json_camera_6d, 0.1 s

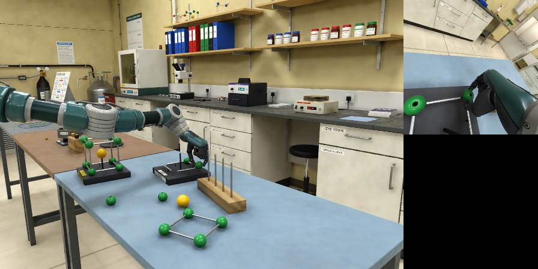R -12 115 1270, 2 98 19, 99 0 -14, 14, tips 15 28 124, 16 68 125, 6 45 62, -11 42 56, -22 42 51. Base. Camera 421, -2 -98 -20
{"arm": {"position": [-0.012, 0.115, 1.270], "rotation": [0.135, -0.195, 0.971, 0.991, 0.004, -0.137], "gripper": 0.014, "thumb": [0.015, 0.028, 0.124], "index": [0.016, 0.068, 0.125], "middle": [0.006, 0.045, 0.062], "ring": [-0.011, 0.042, 0.056], "little": [-0.022, 0.042, 0.051]}, "base": [0.000, 0.000, 0.000]}

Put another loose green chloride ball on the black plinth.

{"arm": {"position": [-0.012, 0.124, 1.273], "rotation": [0.135, -0.196, 0.971, 0.991, 0.003, -0.137], "gripper": 0.001, "thumb": [0.015, 0.040, 0.121], "index": [0.017, 0.055, 0.122], "middle": [0.006, 0.045, 0.062], "ring": [-0.011, 0.043, 0.055], "little": [-0.022, 0.042, 0.051]}, "base": [0.000, 0.000, 0.000]}
